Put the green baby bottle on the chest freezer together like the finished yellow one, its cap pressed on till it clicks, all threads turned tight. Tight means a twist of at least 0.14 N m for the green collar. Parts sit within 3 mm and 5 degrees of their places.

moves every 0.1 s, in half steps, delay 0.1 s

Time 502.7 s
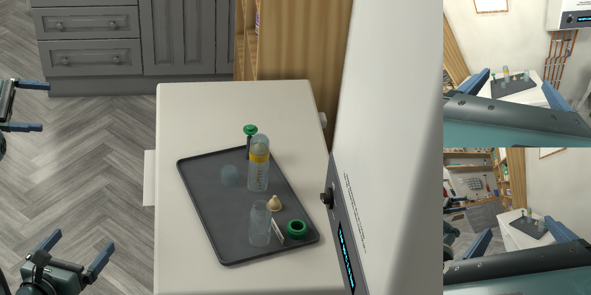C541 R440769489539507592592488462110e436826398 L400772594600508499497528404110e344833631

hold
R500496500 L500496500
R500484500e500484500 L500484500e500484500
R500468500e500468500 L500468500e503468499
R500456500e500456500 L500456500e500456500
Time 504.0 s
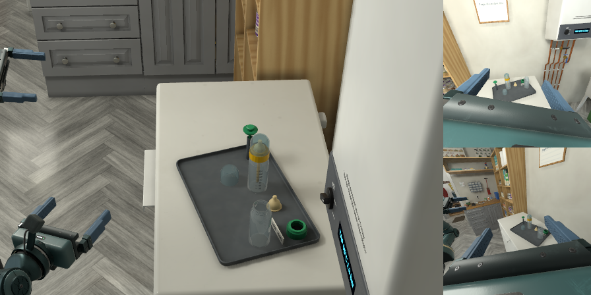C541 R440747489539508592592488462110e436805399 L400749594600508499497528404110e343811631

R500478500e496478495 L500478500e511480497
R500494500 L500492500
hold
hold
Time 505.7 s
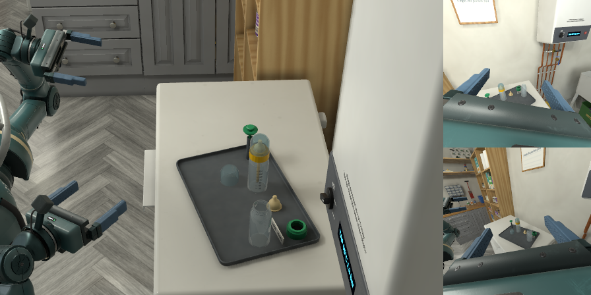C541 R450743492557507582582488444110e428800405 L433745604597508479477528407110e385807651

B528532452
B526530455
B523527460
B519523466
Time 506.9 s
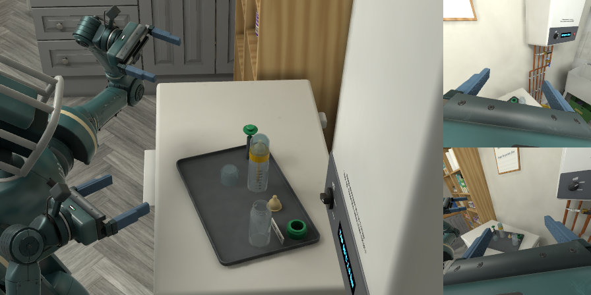C541 R463743494575507566566488426110e420800414 L473745606589508456456528415110e438807663

hold
L518512520497494506494
L538528540497488512484
L554552549496482520500
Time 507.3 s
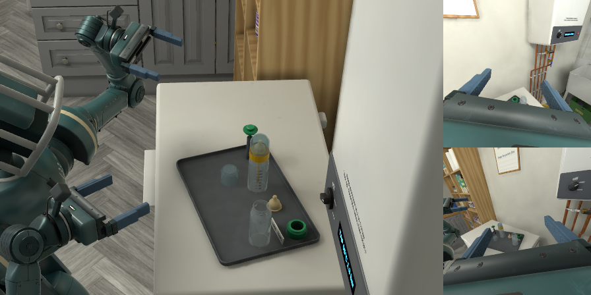C541 R463743494575507566566488426110e420800414 L475747609590510459457526413100e438808663

L557570552494476525488
L559578552491472529500
L557582552491468533489e470530503
L554586549491466535500e448514517
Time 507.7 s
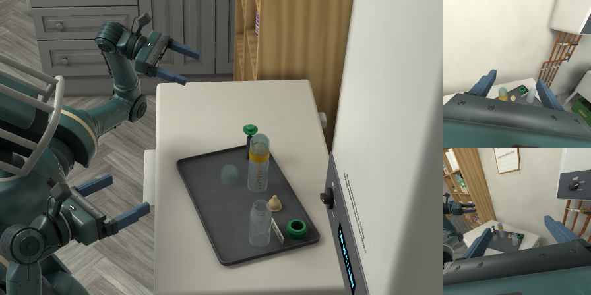C541 R463743494575507566566488426110e420800414 L488762620593526474470514406079e439817659

L552586549491464535489e456504516
L552584549490462537500e473492513
L551584551490462539489e470474519
L551580553490462539500e476462522
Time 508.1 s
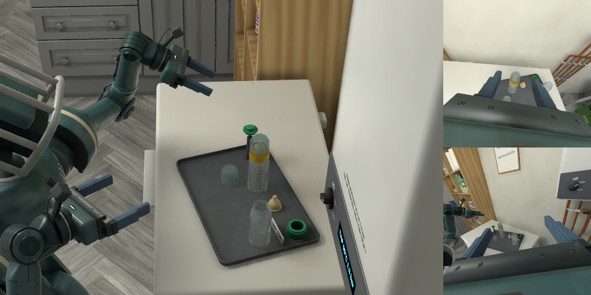C541 R463743494575507566566488426110e420800414 L498779630588547493491503400064e431819662

L549578553490462537489e486456519
L549580551491464535500e497454514
L547582551491464535494
L544584546491466535500
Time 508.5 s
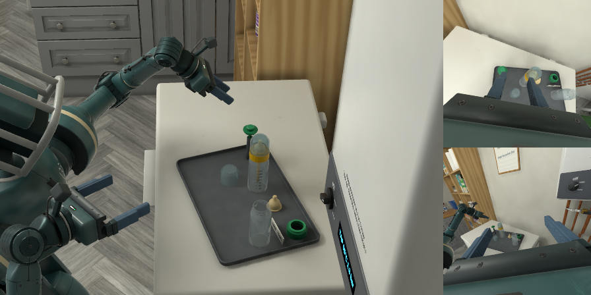C541 R463743494575507566566488426110e420800414 L510799642567573513522497403040e427810666

L540584542491468531500
L536584540491472527500
L533580535494476524500
L526564527496482516500
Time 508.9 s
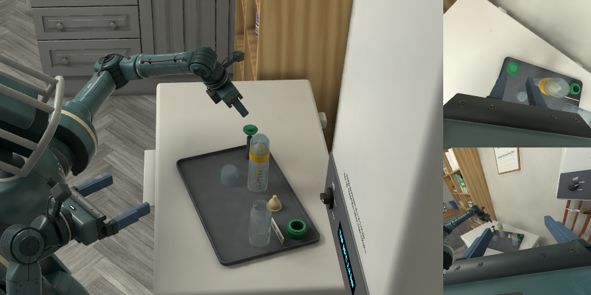C541 R463743494575507566566488426110e420800414 L519818651544587520544498410039e429796668

L519544516497490508500
L509522507
L504506502
L502500500500500500500
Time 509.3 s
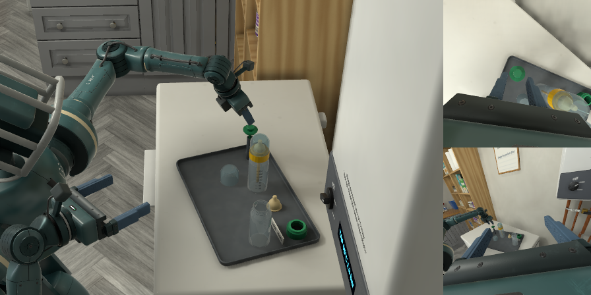C541 R463743494575507566566488426110e420800414 L522826655537590522550500414039e431785667

hold
hold
L506514501
L514530503
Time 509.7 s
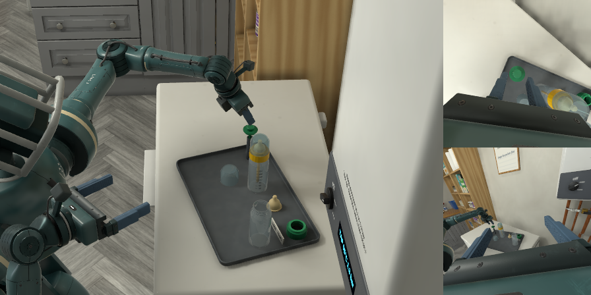C541 R463743494575507566566488426110e420800414 L522826655537590522550500414039e431784667

L516534506
L514530505
L510524505
L508518505
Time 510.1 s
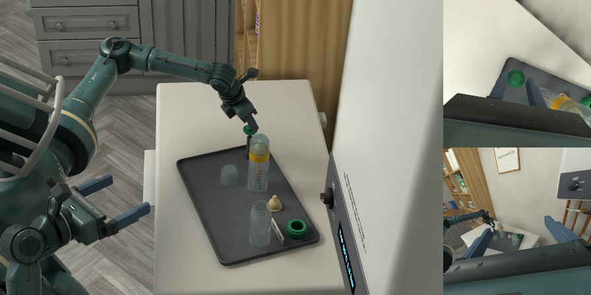C541 R463743494575507566566488426110e420800414 L525834656537590522550500414039e433781666

L504510502
hold
hold
L500500500500500500481
hold
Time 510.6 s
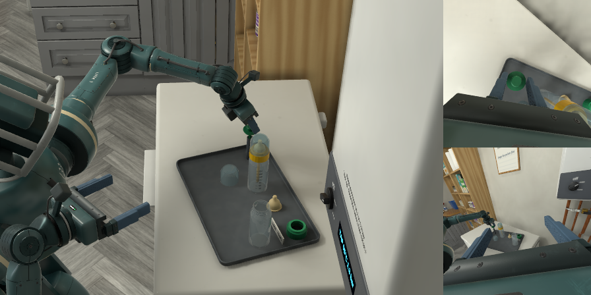C541 R463743494575507566566488426110e420800414 L526835656537590522550500414039e434780665

hold
hold
L500500500500500500496
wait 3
L500472500
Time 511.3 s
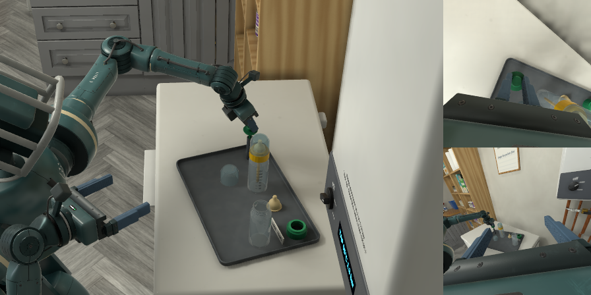C541 R463743494575507566566488426110e420800414 L526835656537590522550500414022e434780665

L500442500
L500420500
L500412500
L500406500500504500500
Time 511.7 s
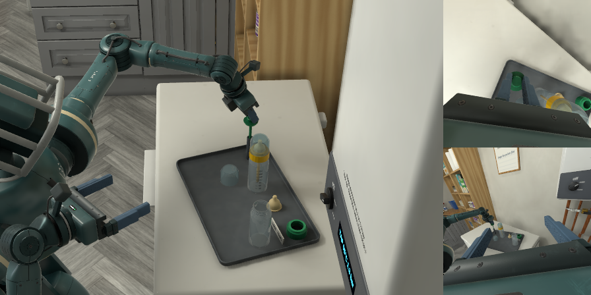C541 R463743494575507566566488426110e420800414 L526825656537590522550500414022e433777665

L500404498500510500500
L503406492500516500500
L511408485500522500500
L525416468500530500500
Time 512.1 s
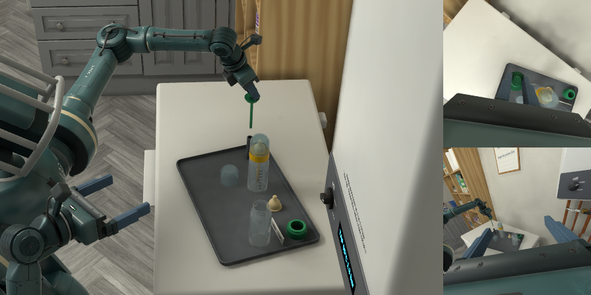C541 R463743494575507566566488426110e420800414 L526804655539590519544500410022e433768662

L537428449500536500500
L551450433500538500500
L560470421500538498500
L561488413500538498500
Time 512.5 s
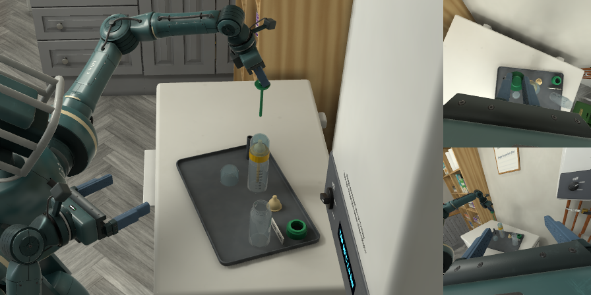C541 R463743494575507566566488426110e420800414 L534788645542590508520500402022e440757654

L557500409500536498500
L545504404500538500500
L530504400500540500500
L502506398500540500500e527520491
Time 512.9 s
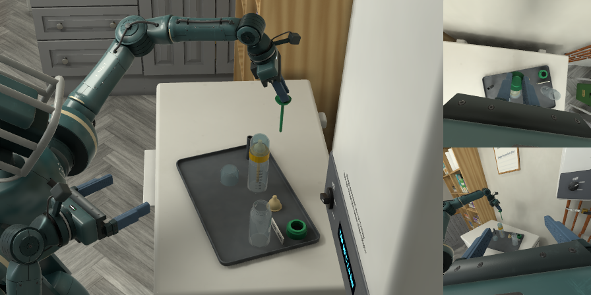C541 R463743494575507566566488426110e420800414 L546787625543590496491500400022e451752644

L478508397500540500500e523544512
L456506409500534500500e506536521
L442504416498530500500
L431506419498524500500
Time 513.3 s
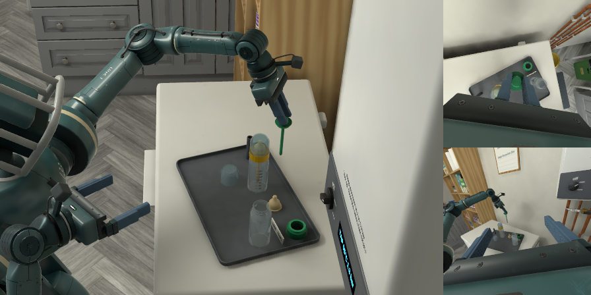C541 R463743494575508566566488426110e420800414 L542789603540590484463500407022e455758644

L429512421500520500500
L433520427500516500500
L442528434500514502500
L460536452
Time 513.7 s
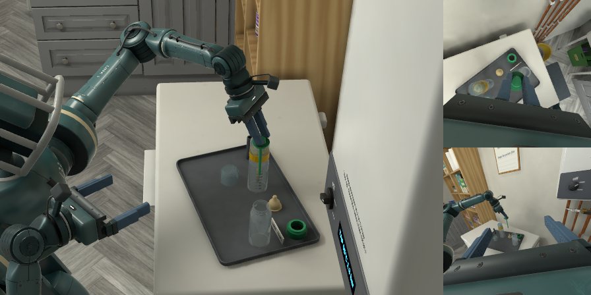C541 R463743494575507566566488426110e420800414 L527791586538590478448501414022e452758647

L481536472
L493524487498500500500
hold
hold
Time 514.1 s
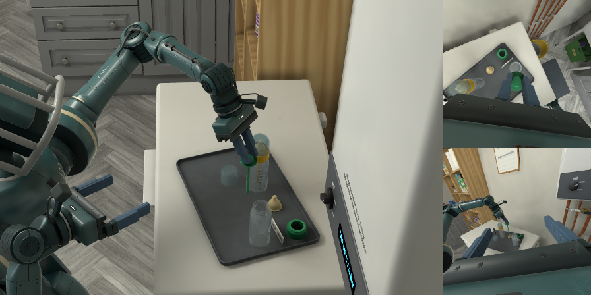C541 R463743494575507566566488426110e420800414 L522798579536590476446500416022e452759647

hold
L523500488
L542504476
L543516472
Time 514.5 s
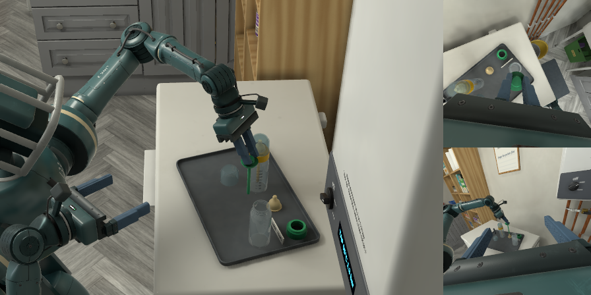C541 R463743494575507566566488426110e420800414 L523798578537590476446500416022e453758646

L534530477
L519552490500500500500
L506570497e512528505
L500580500
